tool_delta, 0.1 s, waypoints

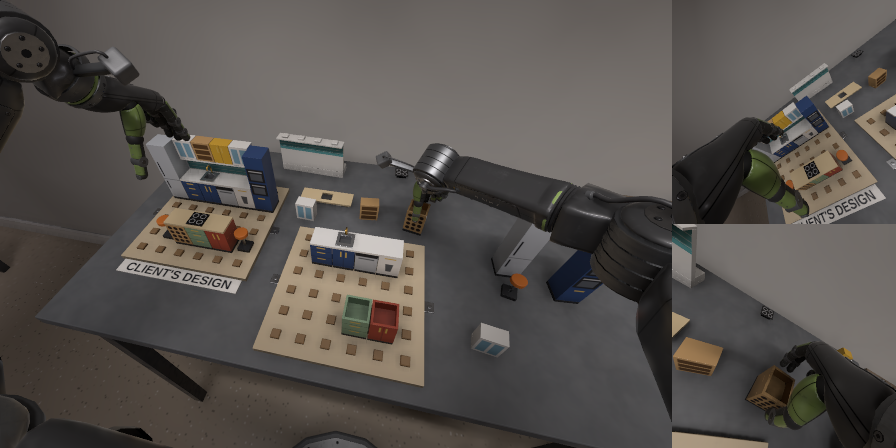R 209 504 526, 0 100 0, 42 0 91, 64, tips 15 7 124, 23 87 125, 7 86 125, -10 40 66, -21 39 60. L -296 284 431, 0 100 -1, -19 -1 -98, 96, tips 15 12 123, 21 -106 124, 4 -106 125, -13 -107 122, -28 -104 102. Base. Head 12 47. Camera 580, 0 73 68, 100 0 0

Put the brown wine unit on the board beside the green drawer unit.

R500500508500501501475t500514500i500485500m500490500r500500499l499501499 L500500500 B500500500 E498500
